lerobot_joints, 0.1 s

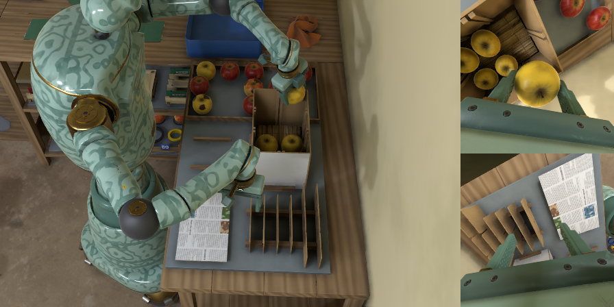R joints 98 63 -93 109 124 -106 0, 449 -318 203, -1 1 -100, -99 17 1, 78. L joints 102 8 -94 65 118 -113 51, 595 70 245, 19 20 -96, 65 70 28, 69. Torso joints 340. Base. Camera 483 -1120 1454, -5 61 -79, 100 5 -2
{"right_j1.pos": 98.3, "right_j2.pos": 63.1, "right_j3.pos": -93.4, "right_j4.pos": 109.3, "right_j5.pos": 124.3, "right_j6.pos": -106.4, "right_j7.pos": -0.5, "right_grip.pos": 71, "left_j1.pos": 102.2, "left_j2.pos": 7.7, "left_j3.pos": -94.3, "left_j4.pos": 65.1, "left_j5.pos": 118.1, "left_j6.pos": -113.3, "left_j7.pos": 51.3, "left_grip.pos": 63, "t1.pos": 339.8, "forward.pos": 0.0, "left.pos": 0.0, "turn_left.pos": 0.0}

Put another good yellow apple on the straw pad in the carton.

{"right_j1.pos": 98.3, "right_j2.pos": 63.1, "right_j3.pos": -93.4, "right_j4.pos": 109.3, "right_j5.pos": 124.3, "right_j6.pos": -106.4, "right_j7.pos": -0.5, "right_grip.pos": 71, "left_j1.pos": 101.9, "left_j2.pos": 8.0, "left_j3.pos": -94.3, "left_j4.pos": 65.7, "left_j5.pos": 117.6, "left_j6.pos": -113.0, "left_j7.pos": 51.4, "left_grip.pos": 62, "t1.pos": 339.9, "forward.pos": 0.0, "left.pos": 0.0, "turn_left.pos": 0.0}
